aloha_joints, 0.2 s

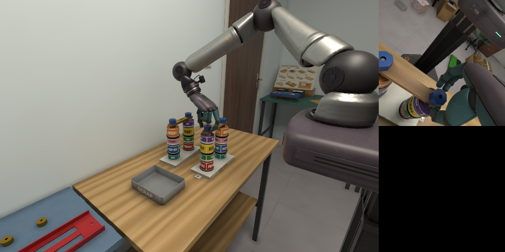R joints 30 60 50 86 147 -91 26, 460 -11 1010, 0 -1 -100, -100 -3 0, 38, tips 15 20 124, 24 73 125, 7 74 125, -10 40 66, -22 39 59. Torso joints 816. Base. Camera 61 599 1283, 59 -73 -35, -78 -63 0
[0.530, 1.054, 0.865, 1.507, 2.558, -1.581, 0.460, 0.40, 0.015, 0.020, 0.124, 0.024, 0.073, 0.125, 0.007, 0.074, 0.125, -0.010, 0.040, 0.066, -0.022, 0.039, 0.059, 0.816, 0.000, 0.000, 0.000]

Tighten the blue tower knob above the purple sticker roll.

[0.520, 1.055, 0.867, 1.510, 2.535, -1.590, 0.430, 0.40, 0.015, 0.020, 0.124, 0.024, 0.073, 0.125, 0.007, 0.074, 0.125, -0.010, 0.040, 0.066, -0.021, 0.039, 0.059, 0.816, 0.000, 0.000, 0.000]
